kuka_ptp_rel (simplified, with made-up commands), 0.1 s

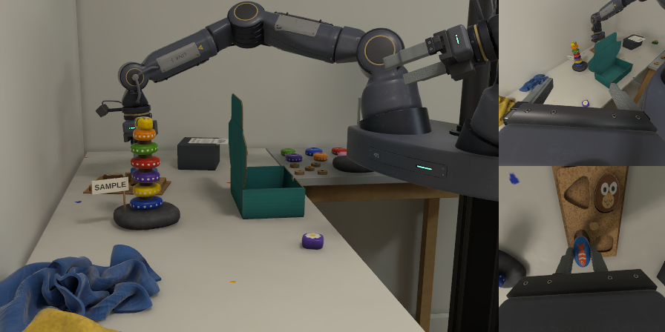R joints 45 64 30 49 133 -70 21, 543 -516 62, -5 4 -100, -58 -82 0, 33. L joints 17 -10 -4 149 74 50 22, 314 114 333, 52 -77 -37, -85 -44 -28, 110. Torso joints 549. Base. Camera 1097 877 407, -52 -83 -22, -85 53 1

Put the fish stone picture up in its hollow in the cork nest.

R: PTP_REL {A1 0.08, A2 0.98, A3 -0.18, A4 -0.38, A5 -0.27, A6 0.68, A7 -0.04}
R: GRIP(0.0)
